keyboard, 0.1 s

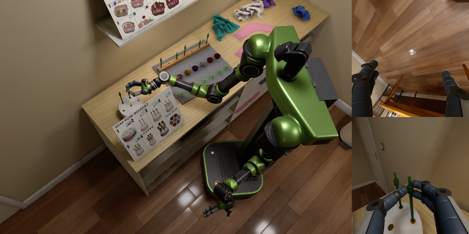R -290 1354 912, -99 12 1, 1 -3 100, 6, tips 0 -13 145, 12 11 146, -12 10 146. L 249 1563 190, -30 88 -37, 94 33 2, 126, tips 0 75 145, 12 -74 147, -12 -74 147. Base. Camera 2367, 1 88 47, 100 -1 0

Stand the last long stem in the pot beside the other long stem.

R> f1 x6
